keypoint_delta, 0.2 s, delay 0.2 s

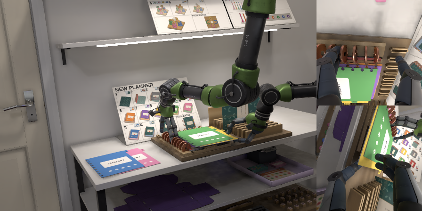R 286 455 1421, -73 54 41, -47 -84 27, 26, tips 0 -22 145, 12 21 147, -12 21 146. L 6 456 1519, -1 100 4, -37 -4 93, 126, tips 0 72 145, 12 -72 147, -12 -72 147. Base. Camera 1295, -2 21 98, 100 8 0

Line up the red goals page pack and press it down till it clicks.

R474452491537537481519543491t500499500i500500500m500500500 L500500501t500500500i500501500m500501500 B500500500
